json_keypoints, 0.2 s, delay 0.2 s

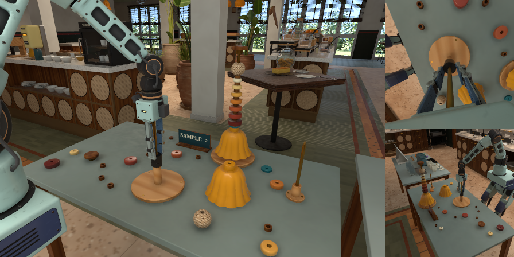R 482 -31 146, 1 0 -100, 100 6 1, 36. Base. Camera -106 -493 524, 81 44 -38, 48 -88 0
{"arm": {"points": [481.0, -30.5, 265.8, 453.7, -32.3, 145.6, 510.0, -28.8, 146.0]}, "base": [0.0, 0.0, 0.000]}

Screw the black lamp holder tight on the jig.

{"arm": {"points": [482.0, -29.8, 260.9, 463.4, -15.1, 140.9, 501.4, -43.6, 140.9]}, "base": [0.0, 0.1, 0.000]}
